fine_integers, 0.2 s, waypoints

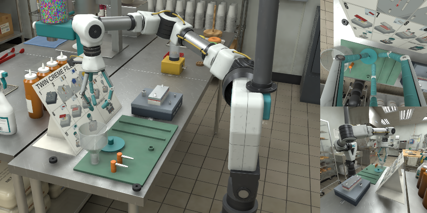R 560 -130 165, -2 0 -100, -40 -92 1, 35, tips 0 -25 199, 21 12 198, -20 12 199. Base. Camera 101 1039 808, 16 -87 -46, -98 -20 2
56049,-12957,16460,30707,-6354,-297,3516,0,-2460,19883,2070,1169,19842,-2036,1190,19854,0,0,0

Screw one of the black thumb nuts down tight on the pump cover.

59552,-4833,17434,30900,-5416,-122,4202,0,-2773,19917,2386,1375,19920,-2347,1395,19933,2,-14,0
